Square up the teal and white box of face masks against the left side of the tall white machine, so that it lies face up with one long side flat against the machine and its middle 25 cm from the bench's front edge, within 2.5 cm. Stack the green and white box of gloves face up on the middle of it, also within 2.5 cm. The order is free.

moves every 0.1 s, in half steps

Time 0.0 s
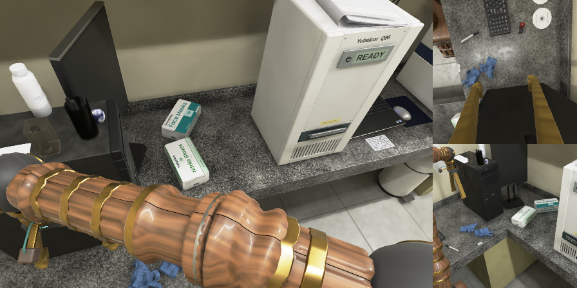C550 R427682307500600500404500471140

hold
R509500505
R523504512
R544508520500502500500
R563512528500504500500
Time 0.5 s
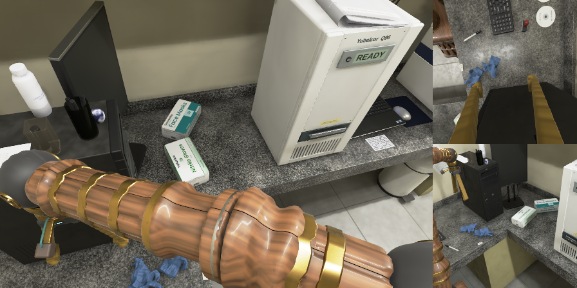C550 R434683311500600500404500472140

R578512537500506500500
R586514542500506500500
R590516544502506498500
R592516544502506498500
R593518546502506498500
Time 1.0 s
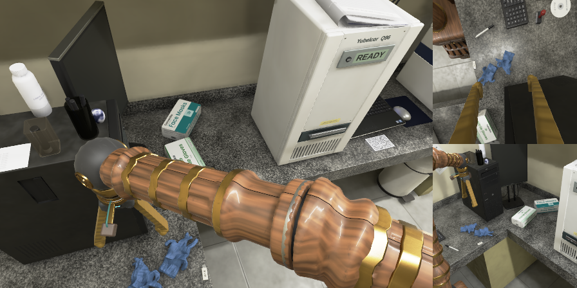C550 R459688322499600499402499478140

R593518546502508498500
R591516548502508498500
R587516552502508498500
R582520559502510496500
R576520565502510496500
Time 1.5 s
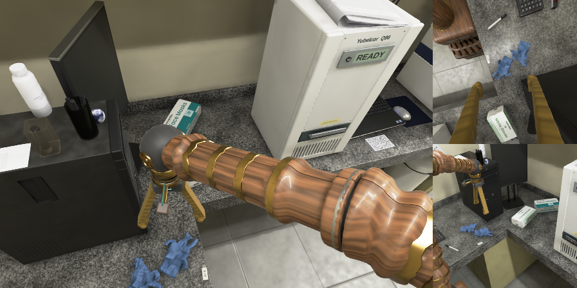C550 R483693337499600499401499487140

R571520574502510498500
R564522580504510498500
R552522588504510496500
R541520593502512496500
R531522598502512498500
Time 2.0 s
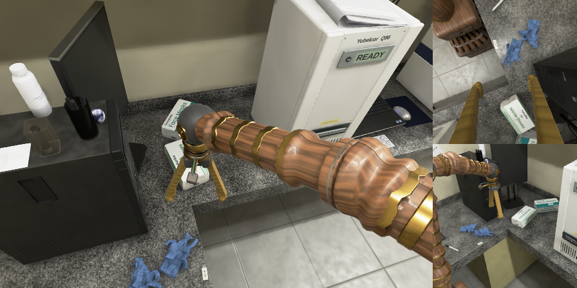C550 R498699360499600498400499497140

R521522600504512498500
R509522602504510498500
R500520602504510498500
R490520603504510498500
R483520602502510498500
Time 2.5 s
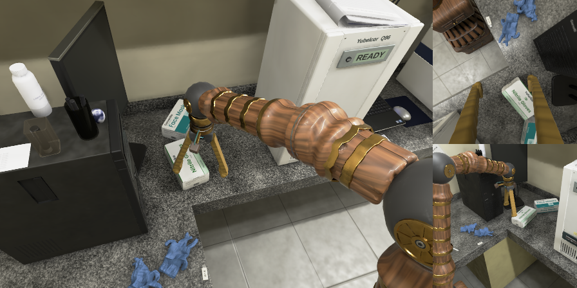C550 R499705388500600499400500507140

R479520602502510500500
R475518601504510500500
R473516599504508500500
R475518601502508500500
R475518601502510502500
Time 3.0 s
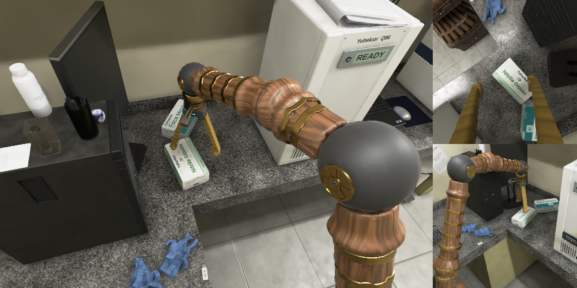C550 R493710417500600499401501516140

R475518599502508502500
R475518599504508500500
R475520599504508500500
R475518599502508502500
R475518599502508502500
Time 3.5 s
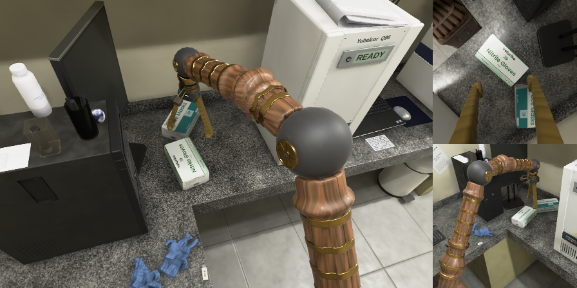C550 R487715444500600499403500524140

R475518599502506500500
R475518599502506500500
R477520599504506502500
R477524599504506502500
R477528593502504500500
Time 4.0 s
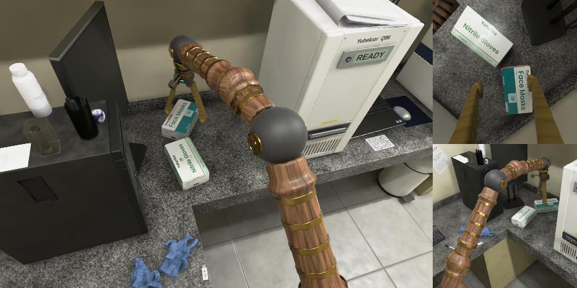C550 R480721472500600499404501530140

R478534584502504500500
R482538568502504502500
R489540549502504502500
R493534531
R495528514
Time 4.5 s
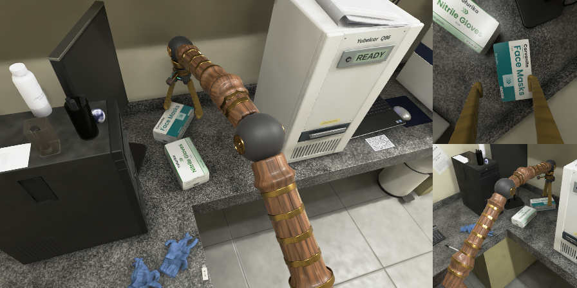C550 R477731487500600499405500532140

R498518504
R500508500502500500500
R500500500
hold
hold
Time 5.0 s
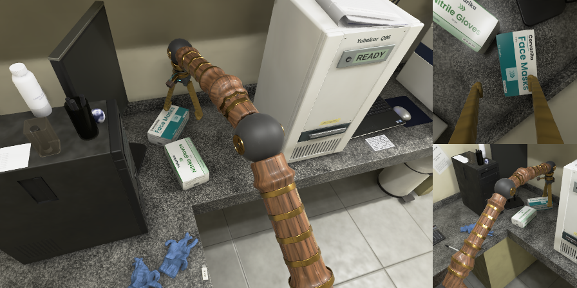C550 R476732487500600500405500532140

R494500497
R483502492
R470504485
R460504480
R458506478
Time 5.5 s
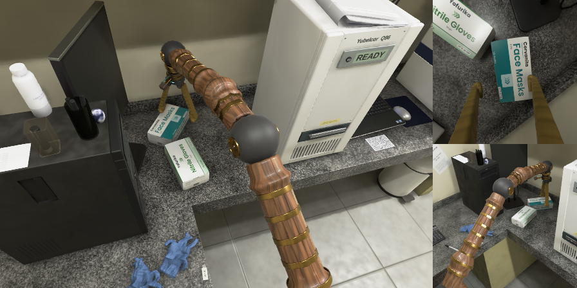C550 R469733483500600500405500532140

R462506479
R472504484
R479502490
R487500493
R496500496
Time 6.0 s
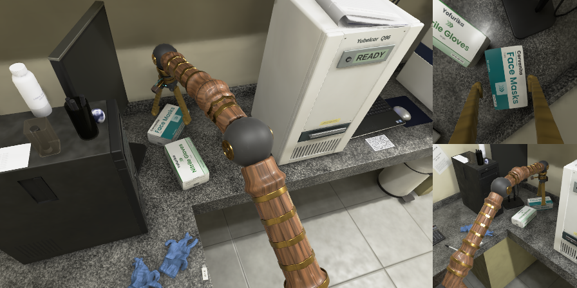C550 R463734480500600500405500532140

hold
R500500500
hold
R498502498
R496504496
R494506497
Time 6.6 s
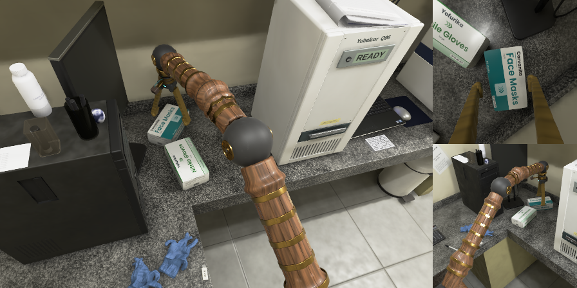C550 R462735480500600500405500532140

R492506497
R492506497
R494506497
R496508496
R498510498
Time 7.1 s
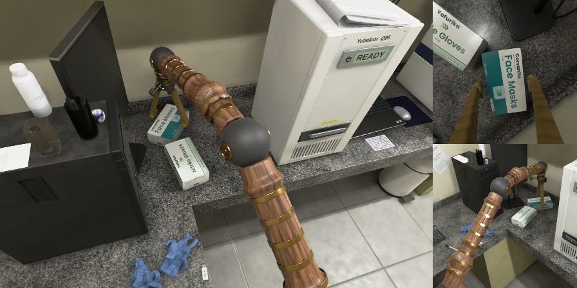C550 R460737479500600500405500532140

R500510500
R502510500
R502510500
R500510500
R500510500
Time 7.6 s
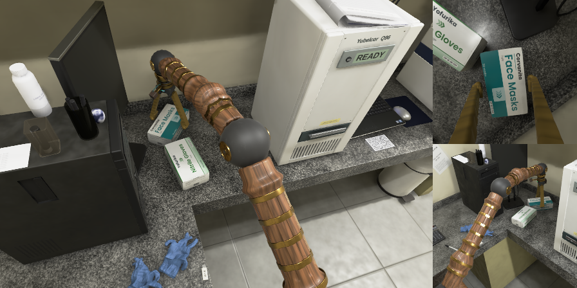C550 R460741479500600500405500532140

R500510500
R500508500
R500508500
R500510500
R500512500
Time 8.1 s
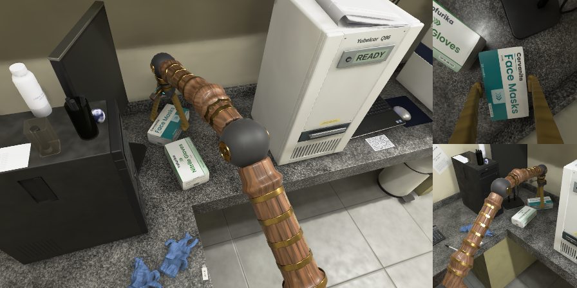C550 R460744479500600500405500532140

R500510498
R500510498
R500510500
R500510500
R502510500
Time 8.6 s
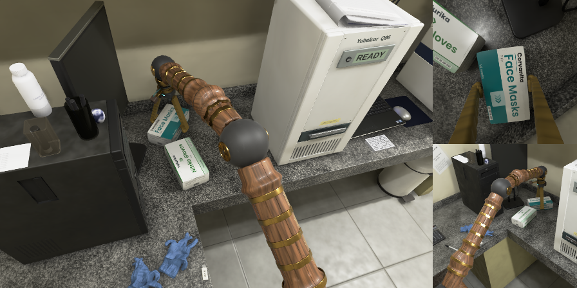C550 R460746479500600500405500532140

R502512500
R502514500
R502512500
R502506500
hold
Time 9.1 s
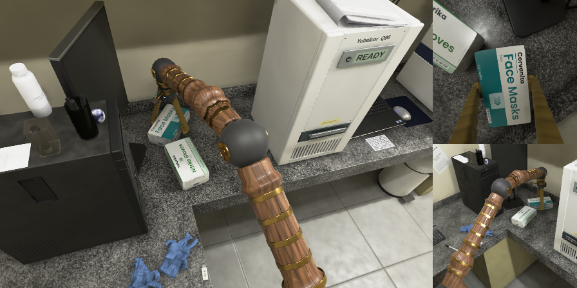C550 R460749479500600500405500532140

R500500500500500500490
hold
hold
hold
hold
hold
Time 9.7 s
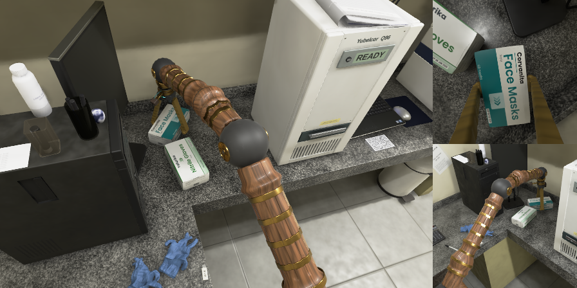C550 R460749479500600500405500532136

R500496500
R500492500
R500488500
R500484500
R500484500
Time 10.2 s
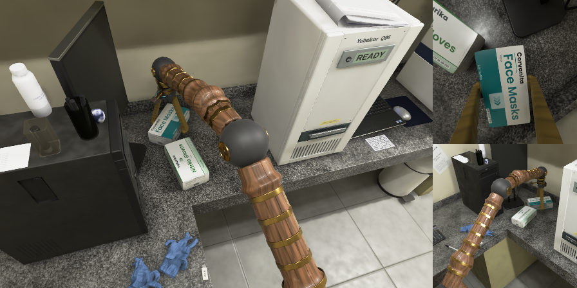C550 R460747479500600500405500532135

R500482500
R500482500
R500486500
R500492500
hold
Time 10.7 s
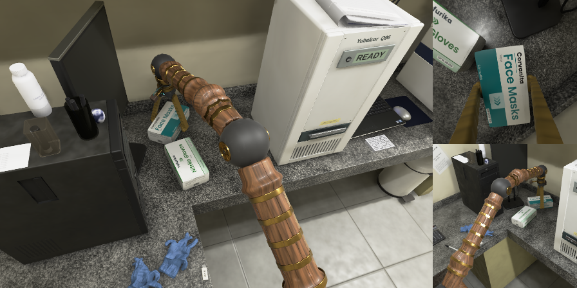C550 R460744479500600500405500532135

hold
R500478498500498500500
R502458498500496500500
R502434500500494500500
R508422499500490500500
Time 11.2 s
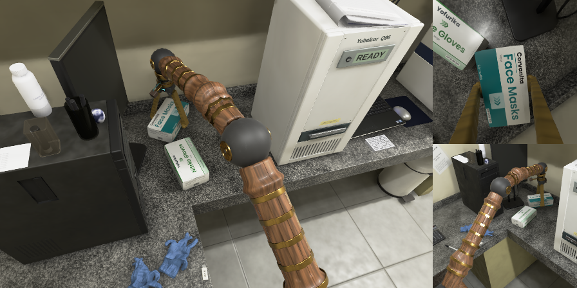C550 R461736479500600500404500530135

R535424493500484500500
R567438486500480500500
R589462482500480500500
R600486477500480498500
R604496478498480498500
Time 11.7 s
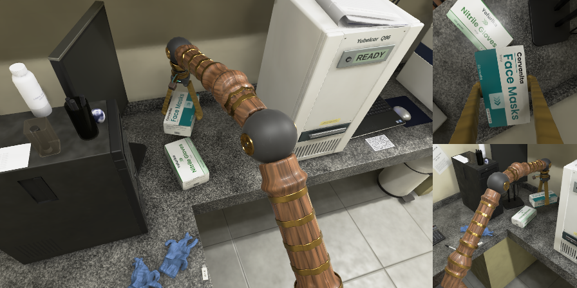C550 R480724475499600501401499512135

R602496478498480498500
R604498478500480498500
R606494476500480498500
R604494476500480498500
R604496478500482498500
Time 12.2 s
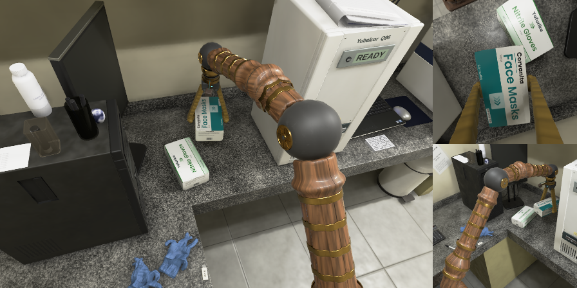C550 R509724468499600501400499492135

R604496478500482498500
R604494478498482498500
R602496478498484498500
R600500479500486498500
R593520481500488496500
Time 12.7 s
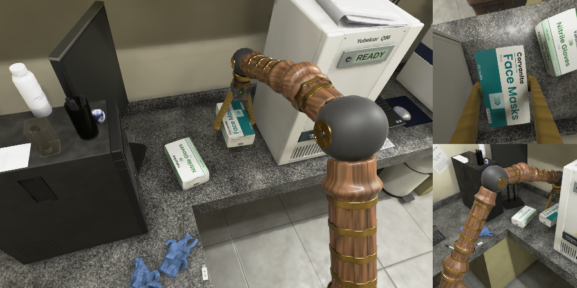C550 R538724462499600500403499475135

R577544487500492496500
R545566492
R520576498
R506572501
R502556502
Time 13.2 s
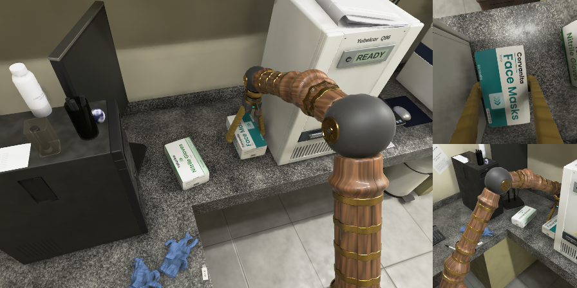C550 R549742460500600500404500472135

R502536500
R500524500
R500510500
hold
hold
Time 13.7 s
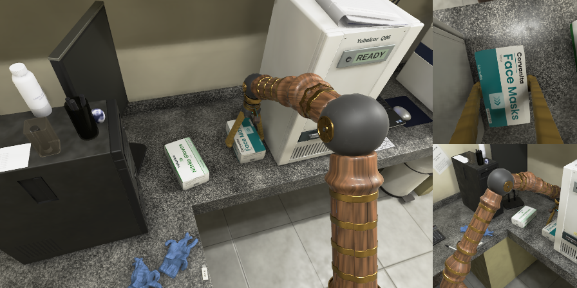C550 R550749460500600500404500472135

hold
R500500500500500500510
hold
hold
hold
hold
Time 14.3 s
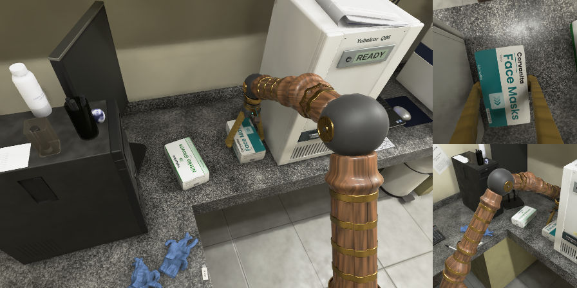C550 R550749460500600500404500472139

hold
R500496500
R500484500
R500466500
R500444500
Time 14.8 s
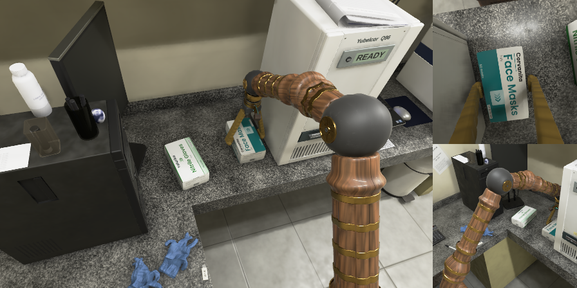C550 R550743460500600500404500472140

R496428498
R481420490500498500500
R464426481
R439454470500498500500
R420482459498496500500
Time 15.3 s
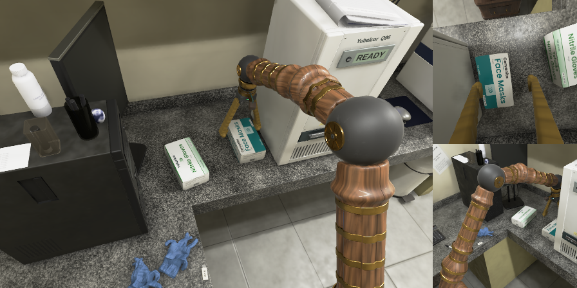C550 R539726455500600501405501470140

R411498454498494500500
R409500454500494502500
R411498454500494502500
R413498452498494502500
R411502452498492502500
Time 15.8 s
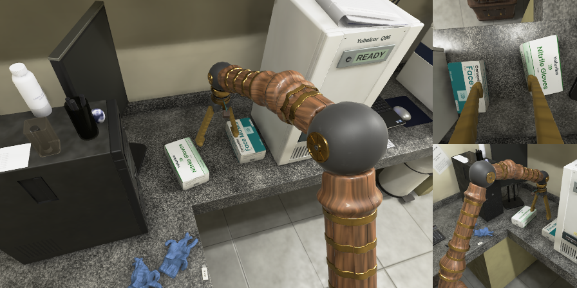C550 R514726442501600500407501464140

R411502452498492502500
R415504450500492502500
R417504450500492502500
R421506453498492502500
R432510456498494502500
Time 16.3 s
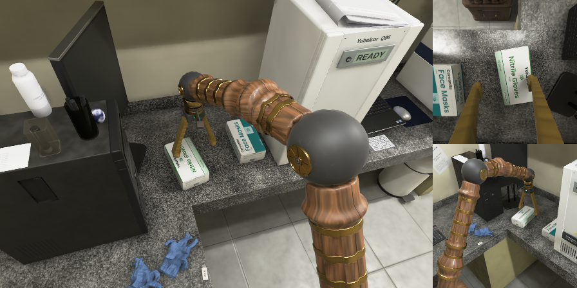C550 R491728429501600501410501457140

R448518465498496502500
R466526475
R483528486
R494522497
hold
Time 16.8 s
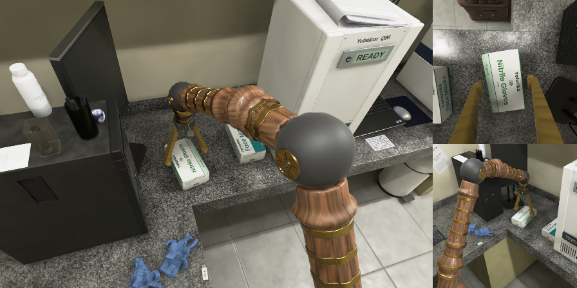C550 R484734424500600500410500456140

R500502500
hold
hold
R502500500
R502504500
R500508500500498500500
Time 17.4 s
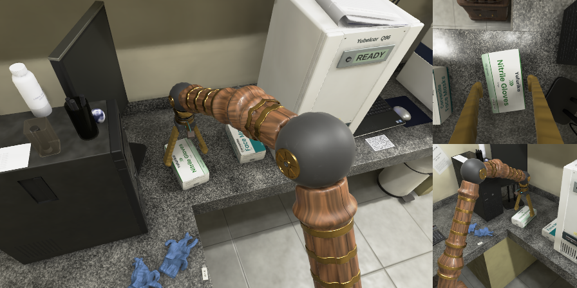C550 R484735424500600500410500456140

R500510500
R502510500
R502510500
R500512500
R498512500
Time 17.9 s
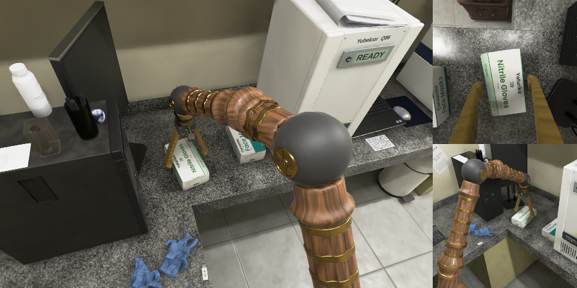C550 R484738424500600500411500455140

R500510500
R500510500
R500510500
R500510500
R500510500
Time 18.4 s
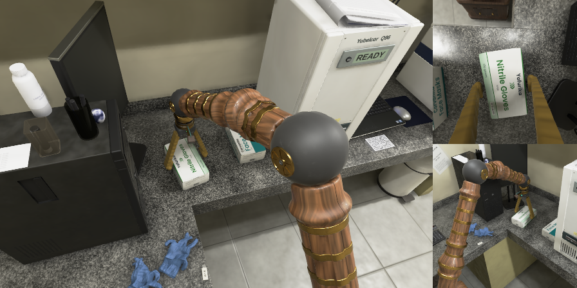C550 R484741424500600500411500455140

R500510500
R500510500
R500510500
R500510500
R500510500
